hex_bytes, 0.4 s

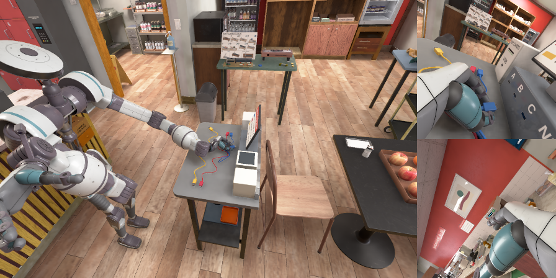R -345 352 232, 94 -3 -33, -33 -5 -94, 119, tips 21 -14 152, 30 130 154, 6 130 155. L 100 1006 1085, 83 56 3, 4 0 -100, 9, tips 22 -37 153, 23 -80 155, 8 -54 93. Base. Camera 1023, -4 65 76, 100 6 0

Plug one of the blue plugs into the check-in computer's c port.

8008008008008008000008008008008008008008008008007E5806813800800800E72800800800800800800800800800800800800
